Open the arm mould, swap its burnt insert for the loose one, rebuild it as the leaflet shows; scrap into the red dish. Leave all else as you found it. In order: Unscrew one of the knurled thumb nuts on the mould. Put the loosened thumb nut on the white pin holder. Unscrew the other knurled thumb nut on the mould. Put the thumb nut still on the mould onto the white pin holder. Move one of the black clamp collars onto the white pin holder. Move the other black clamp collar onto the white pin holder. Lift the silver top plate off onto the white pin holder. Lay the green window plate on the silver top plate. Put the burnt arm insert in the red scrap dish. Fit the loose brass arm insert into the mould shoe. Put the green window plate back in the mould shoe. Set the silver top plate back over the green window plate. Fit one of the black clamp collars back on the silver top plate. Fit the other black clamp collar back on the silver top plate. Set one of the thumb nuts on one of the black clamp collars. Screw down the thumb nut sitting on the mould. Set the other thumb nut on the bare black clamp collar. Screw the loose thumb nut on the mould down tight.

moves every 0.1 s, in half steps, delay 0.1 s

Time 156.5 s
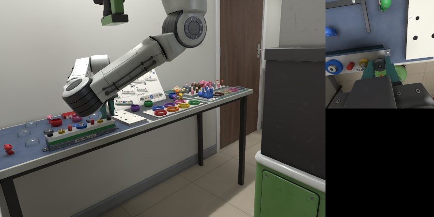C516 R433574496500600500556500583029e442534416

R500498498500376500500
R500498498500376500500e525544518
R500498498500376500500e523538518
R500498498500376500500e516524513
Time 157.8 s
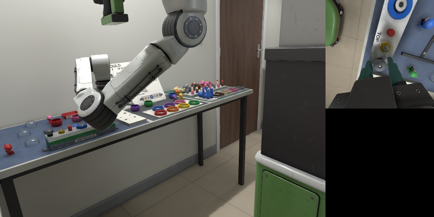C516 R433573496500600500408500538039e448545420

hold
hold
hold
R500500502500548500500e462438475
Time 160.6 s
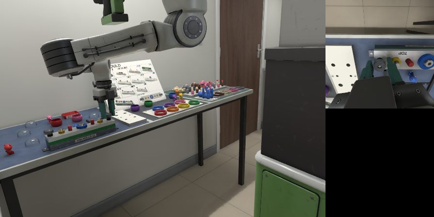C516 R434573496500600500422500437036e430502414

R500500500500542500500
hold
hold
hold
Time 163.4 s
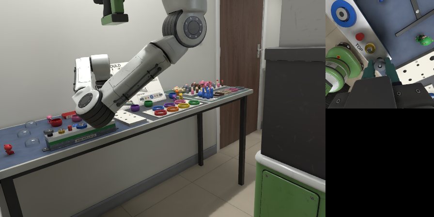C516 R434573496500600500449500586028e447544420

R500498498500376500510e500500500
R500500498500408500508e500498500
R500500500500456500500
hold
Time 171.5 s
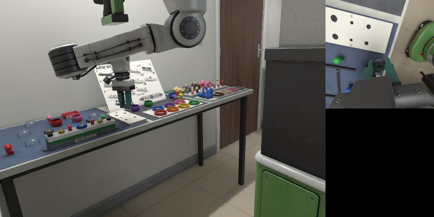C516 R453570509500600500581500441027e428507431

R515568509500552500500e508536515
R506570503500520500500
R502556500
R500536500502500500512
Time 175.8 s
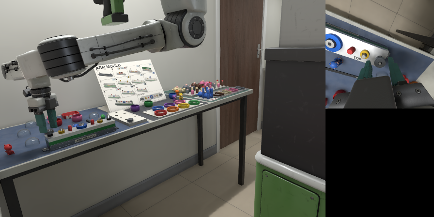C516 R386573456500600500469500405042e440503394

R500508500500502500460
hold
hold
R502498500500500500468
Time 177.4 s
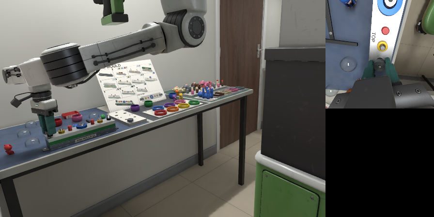C516 R386574456500600500595500468028e441508395

R502498502500374500500
R502498502500374500500e502512502
R502498502500374500500
R500498502500376500500e504514501
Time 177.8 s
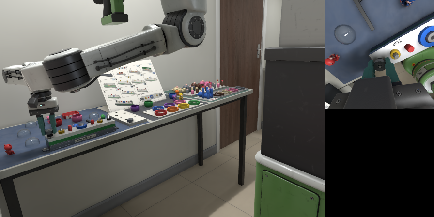C516 R386574456500600500584500554028e441511395

R500498502500376500500
R500498502500374500500e506518501
R500498502500374500500
R500498502500374500500e506518501
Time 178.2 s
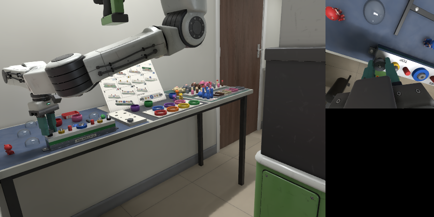C516 R386574456501600500510500600028e442515396

R500498502500374500500
R500498500500376500500e506518503
R500498500500376500500
R500498500500374500500
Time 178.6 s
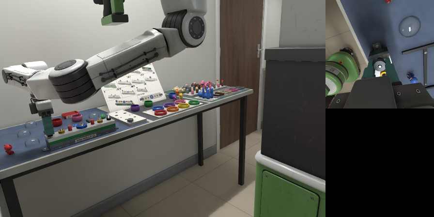C516 R386574456500600500428500570028e443519396

R500498500500376500500e505522507
R500498500500376500500
R500498500500384500510e505520507
R502498500500426500508
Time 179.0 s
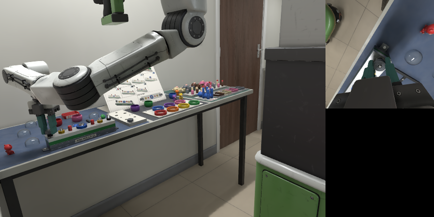C516 R386574456500600500401500487028e445524398

R502498500500472500500
hold
hold
hold
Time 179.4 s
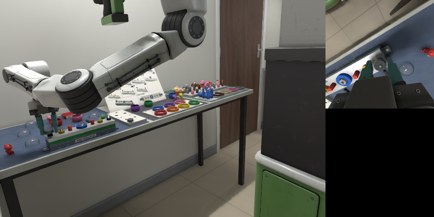C516 R386574456500600500406500465036e445525398

hold
hold
R500500500500550500500
R500500500500600500500e495478491
R500498500500622500500
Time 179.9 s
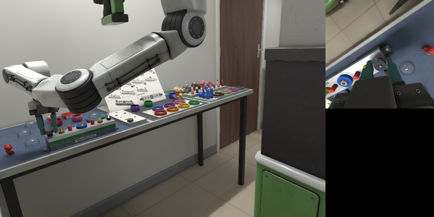C516 R386574456500600500401500488036e444523397

R500498500500622500500e493474493
R500500500500624500500
R500500500500624500500e495476493
R500500500500624500500
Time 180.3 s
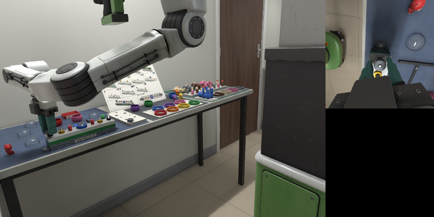C516 R386574456500600500429500570036e443518396

R500498500500624500500e495478495
R500498498500624500500
R500498498500622500500e495476495
R500500500500622500500
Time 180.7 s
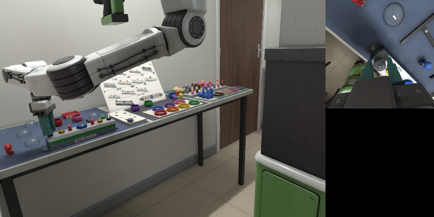C516 R386574456500600500511500599036e442513395

R500500500500624500500
R500500500500624500500e496484497
R500498500500624500500
R500498500500624500500
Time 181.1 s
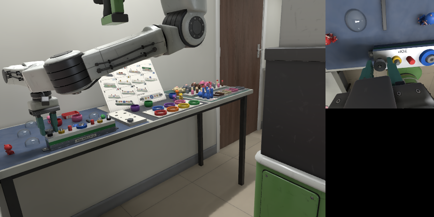C516 R386574456500600500584500554036e441510395

R500498500500624500500e496482499
R500500498500624500500
R500500500500624500500
R500500500500624500500e496486501
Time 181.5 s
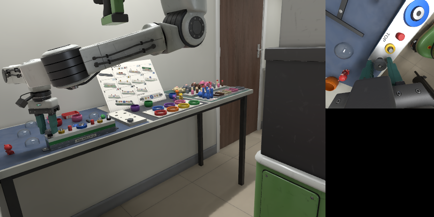C516 R386574456500600500594500467036e441507395

R500500500500624500500
R500498500500622500500
R500500500500622500500e498490500
R500498500500624500500
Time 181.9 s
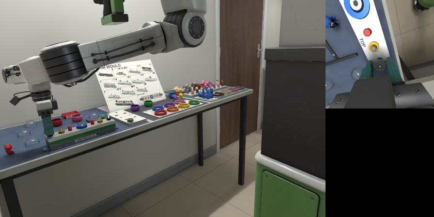C516 R386574456500600500523500403036e440505395

R500498500500616500464e501488496
R500500500502574500500
R500500500500528500500
hold
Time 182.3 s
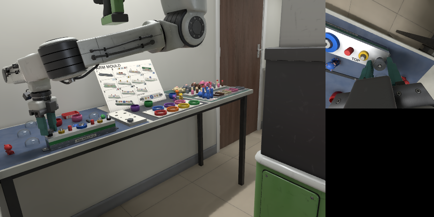C516 R386574456500600500468500405031e440503394

R500500498500500500500
hold
R500500498500492500500
R500500500500450500500
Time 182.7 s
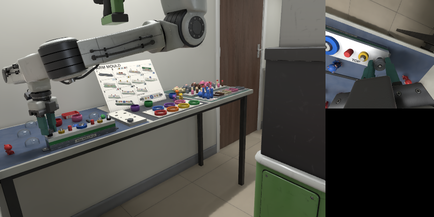C516 R386574456500600500468500405029e440503394

R500498500500404500500e500506502
R500498500500380500500
R500498500500376500500e502504498
R500498500500376500500
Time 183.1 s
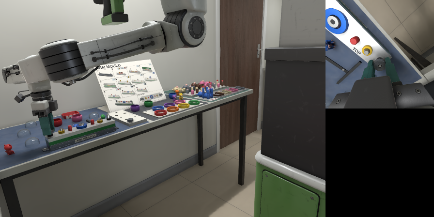C516 R386574456500600500535500406029e440505394

R500498500500376500500
R500498500500376500500e502514502
R500498500500376500500
R500498502500376500500e502508500
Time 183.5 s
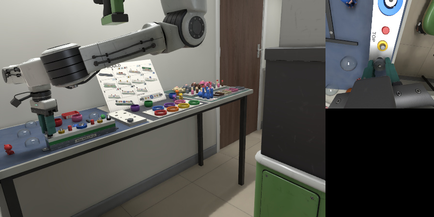C516 R386574455500600500595500469029e441508394

R500498502500376500500
R500498502500376500500
R498498502500376500500e501514504
R498498502502376500500
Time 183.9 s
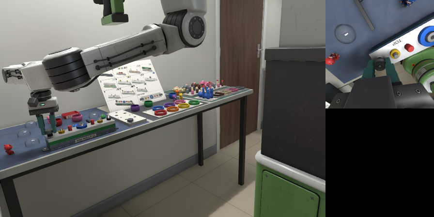C516 R386574455500600500583500555029e441511395

R498498502502376500500e504514501
R498498502500376500500
R498498502500376500500e504516503
R498498502500376502500
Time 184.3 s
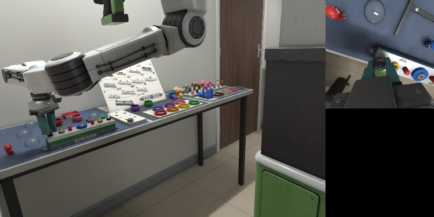C516 R386574456501600500509500600029e442514395

R498498500500376502500e506520503
R498498500500376502500
R498498500500376500500e503518507
R498498500500376500500
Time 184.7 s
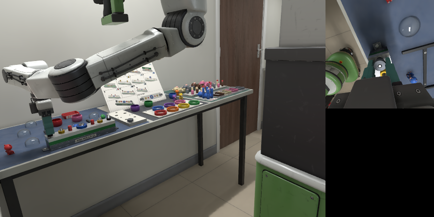C516 R386574456500600500428500569029e443519396

R498498500500376500500e505520505
R498498498500376500500
R498498498500386500510e505520507
R498498498500426500507
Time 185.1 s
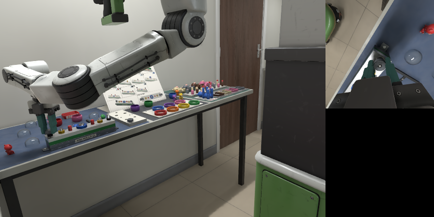C516 R386574456500600500401500487029e444523398

hold
hold
R500500498500500500500
R502500500
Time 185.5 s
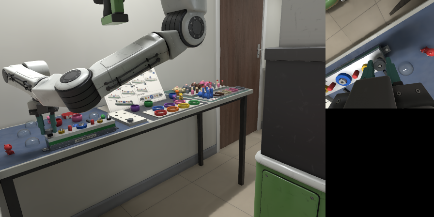C516 R386574455500600500406500465036e445524398

hold
hold
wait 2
R500498500500550500500
R500498500500600500500e493476493
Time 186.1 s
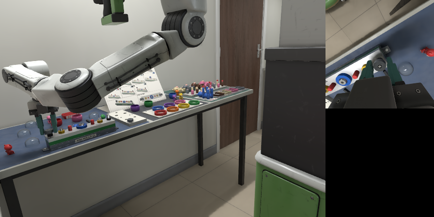C516 R386574456500600500403500478036e444523398

R500500500500622500500
R500500500500624502500e493472491
R502500500500624500500
R500498500500624500500
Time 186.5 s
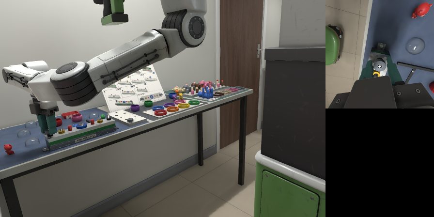C516 R386574456500600500421500562036e443518396

R500500500500624500500e495478495
R500498500500622500500
R500498500500622500500
R500500500500624500500e496482497
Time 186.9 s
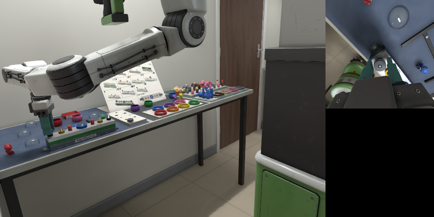C516 R386574456500600500510500599036e442514395

R502500500500624500500
R500500500500624500500e494480499
R500500500500624500500
R500498498500624500500
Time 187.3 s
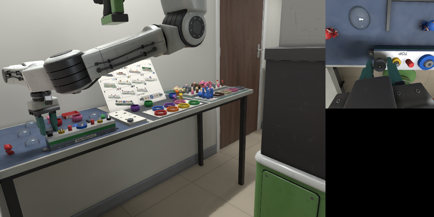C516 R386574456500600500584500554036e441510395

R502498500500624500500e496484499
R500498500500624500500
R500500500500624500500e498486498
R500500500502622500500
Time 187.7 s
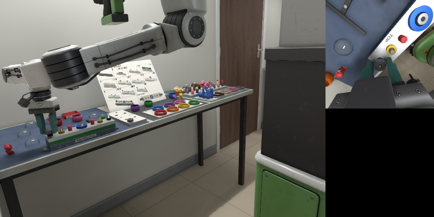C516 R386574456501600500598499478036e441507395

R500498500500624500500e498484498
R502498500500624500500
R502498500500624500500e496486501
R500500500500624500500
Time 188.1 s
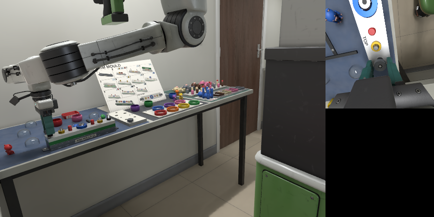C516 R386574456501600500544500410036e440505395

R500500500500624500500e498488500
R500500500500614500464
R500498500502574500500
hold
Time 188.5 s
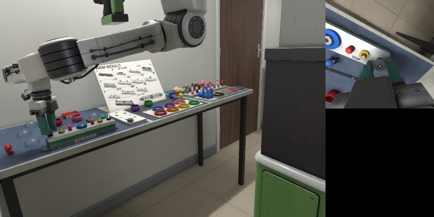C516 R386574456500600500470500405036e440503394

R500500500500504500500
hold
hold
R502500500500492500500
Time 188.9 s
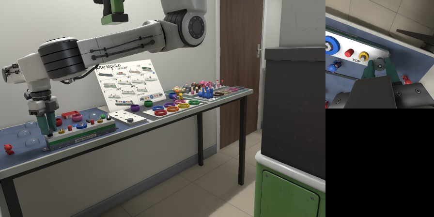C516 R386573456500600500468500405029e440503394

R502500500500450500500e500500500
R502500500500404500500
R502500500500380500500e500508502
R502500500500376500500
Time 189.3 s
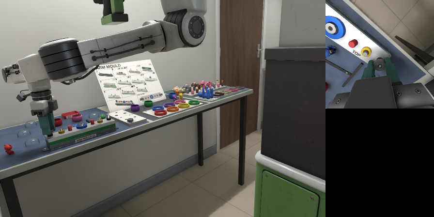C516 R386573456500600500535500406029e440504394

R502500500500376500500e502510500
R502500500500376500500
R502500500500376500500e502510500
R502500500500376500500
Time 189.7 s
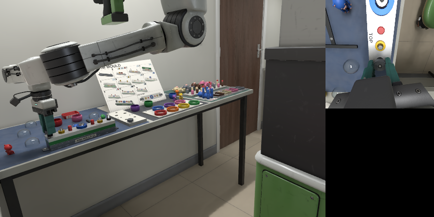C516 R386573456500600500595500468029e441506394

R502500500500376500500
R502500500500374500500e502514502
R502500502500374500500
R502500502500376500500e502512502
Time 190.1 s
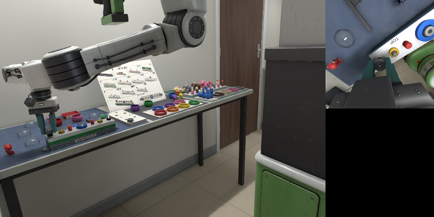C516 R386573456500600500589500545029e441509395

R502500502500376500500
R500500500500376500500e504514501
R500500500500376500500
R500500500500376500500e504516503
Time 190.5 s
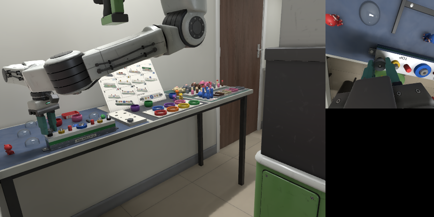C516 R386573456500600500520500598029e442512395

R502500502502376500500
R502500502500376500500
R502500502500376500500e505522505
R500500500502376500500
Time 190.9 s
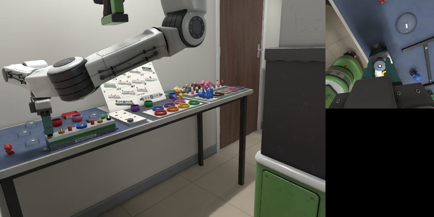C516 R386573456500600500436500577029e443517396

R500500500502376500500e506518503
R500500500500376500500
R502500500500376500500
R502500500500384500510e507526507
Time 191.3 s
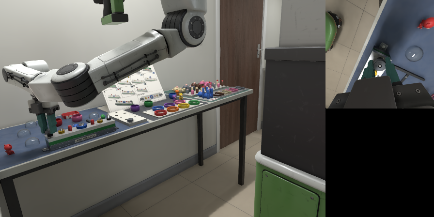C516 R386573456500600500400500497029e444522397

R502500500500426500507
R500500500500472500500
hold
hold
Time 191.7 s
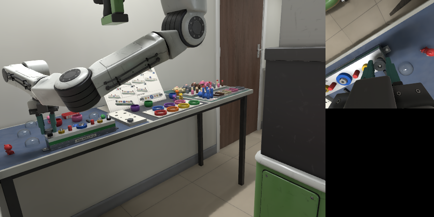C516 R386573456500600500406500465036e444523398

hold
hold
hold
R502500500500550500500e497486493
R502500500500600500500
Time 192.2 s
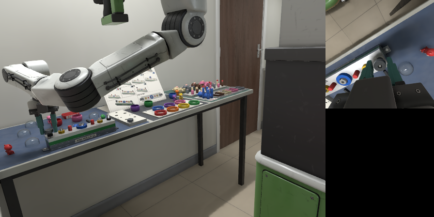C516 R386573456500600500402500478036e444522398

R500498500500622500500e495476491
R500498500502622500500
R500498500500622500500e495476493
R500500500500624500500
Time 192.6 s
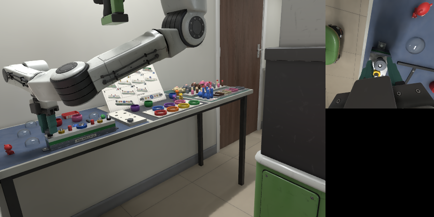C516 R386573456500600500421500561036e443518396

R500500500500624500500e495476495
R500500500500624500500
R500498500500624500500
R500500500500624500500e494480497
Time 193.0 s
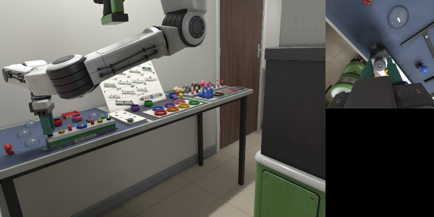C516 R386573456500600500499500600036e442514395

R500498498500624500500
R500498498500624500500
R500498500500624500500e494482501
R500500500500622500500
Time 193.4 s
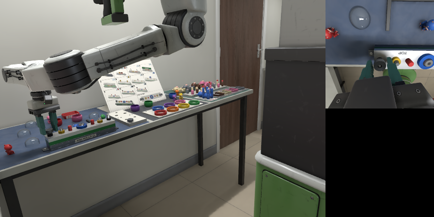C516 R386573456500600500578500562036e441510395

R500500500500622500500e496482499
R502500500500624500500
R502498500500624500500
R500498500500624500500e496488501
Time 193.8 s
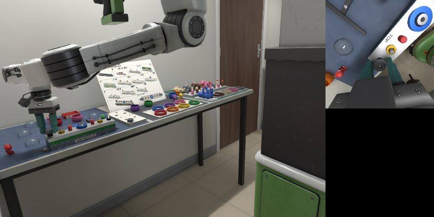C516 R386573456500600500595500467036e441507394

R500500500500624500500
R500500500500624500500e496486501
R500500500500624500500
R500498500500624500500e498484498
